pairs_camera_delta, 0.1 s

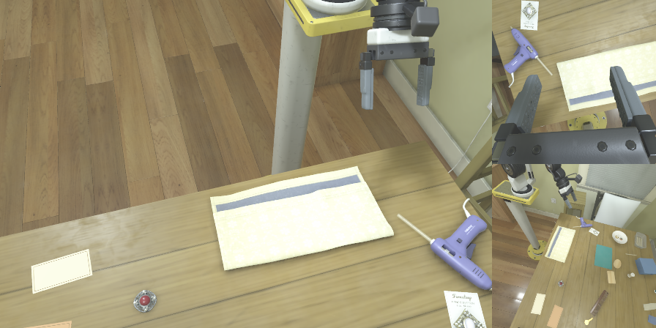R 205 -90 591, 6 96 26, -99 8 -8, 68. Camera 1490, 0 -62 -79

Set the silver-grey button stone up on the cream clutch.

position x=-36 y=+25 z=+7 rotation rx=-1.5 ry=+1.9 rz=+4.9
